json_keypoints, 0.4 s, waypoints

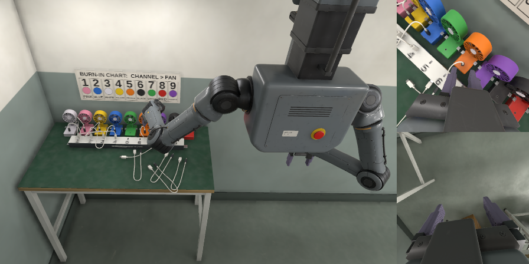R 219 -235 126, 0 0 -100, 0 -100 0, 94. L 537 567 135, 45 31 -83, 53 -85 -3, 30. Base. Camera -762 420 1133, 77 -9 -63, -7 -100 7
{"right": {"points": [219.0, -234.8, 246.4, 219.1, -177.7, 126.5, 219.1, -291.7, 126.3]}, "left": {"points": [482.2, 529.3, 235.0, 549.7, 545.7, 134.0, 523.5, 588.0, 135.7]}, "base": [0.0, 0.0, 0.000]}

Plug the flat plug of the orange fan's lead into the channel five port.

{"right": {"points": [218.7, -234.7, 246.4, 218.9, -177.6, 126.5, 218.8, -291.6, 126.4]}, "left": {"points": [458.3, 537.1, 242.9, 510.6, 563.8, 135.4, 499.7, 609.1, 152.9]}}
